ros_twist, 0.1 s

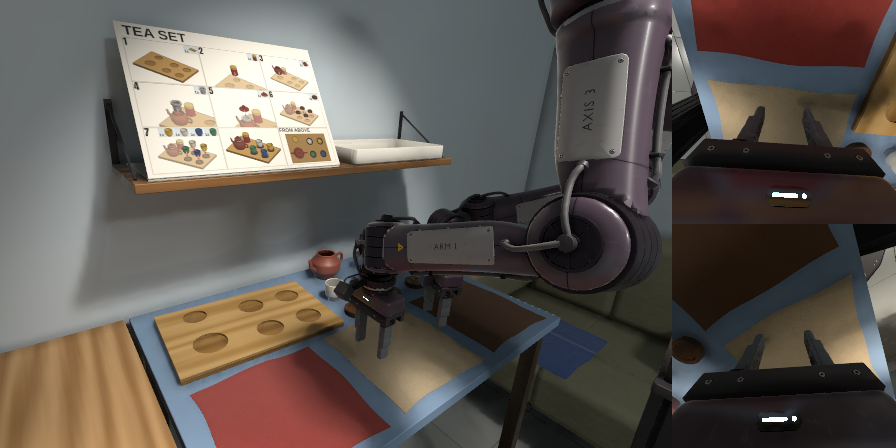R 327 45 58, 0 0 -100, -90 43 0, 57. L 329 241 55, 0 0 -100, 100 -1 0, 54. Base. Camera -109 695 502, 74 -59 -31, -61 -79 5

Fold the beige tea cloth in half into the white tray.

right_twist: {linear: {x: -0.005, y: 0.002, z: -0.026}, angular: {x: -0.01, y: 0.00, z: 0.63}}
right_gripper: {position: 0.052}
left_twist: {linear: {x: 0.003, y: -0.002, z: -0.013}, angular: {x: 0.00, y: 0.00, z: 0.00}}
left_gripper: {position: 0.054}
cmd_vel: {linear: {x: 0.000, y: 0.000}, angular: {z: 0.00}}
